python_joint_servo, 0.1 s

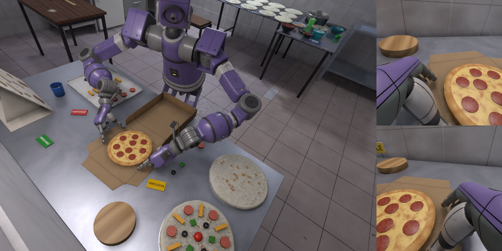R joints 65 54 -57 123 28 -55 93, 502 -92 23, 12 58 -81, 98 -21 -1, 71, tips 15 -13 123, 15 104 124, 6 44 74, -9 34 67. L joints 89 57 -78 99 85 -31 35, 549 125 23, -12 -58 -81, -98 21 0, 71, tips 15 12 123, 15 -105 124, 6 -44 74, -9 -34 67. Torso joints 406. Base. Camera 959 380 759, -67 -18 -72, -38 92 12
right.servo_j([1.139, 0.939, -0.997, 2.154, 0.492, -0.952, 1.624])
right.gripper.move(0.071)
right.move_thumb(0.015, -0.013, 0.123)
right.move_index(0.015, 0.104, 0.124)
right.move_middle(0.006, 0.044, 0.074)
right.move_ring(-0.009, 0.034, 0.067)
left.servo_j([1.561, 0.992, -1.362, 1.723, 1.482, -0.548, 0.605])
left.gripper.move(0.071)
left.move_thumb(0.015, 0.012, 0.123)
left.move_index(0.015, -0.105, 0.124)
left.move_middle(0.006, -0.044, 0.074)
left.move_ring(-0.009, -0.034, 0.067)
torso.move(0.406)
base.move(0.000, 0.000, 0.000)

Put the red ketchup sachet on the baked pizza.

right.servo_j([1.252, 1.009, -0.949, 2.225, 0.682, -1.029, 1.529])
right.gripper.move(0.053)
right.move_thumb(0.015, 0.002, 0.124)
right.move_index(0.015, 0.093, 0.125)
right.move_ring(-0.010, 0.040, 0.066)
left.servo_j([1.665, 1.015, -1.323, 1.786, 1.432, -0.693, 0.732])
left.gripper.move(0.054)
left.move_thumb(0.015, 0.001, 0.124)
left.move_index(0.015, -0.095, 0.125)
left.move_middle(0.007, -0.044, 0.074)
left.move_ring(-0.010, -0.040, 0.066)
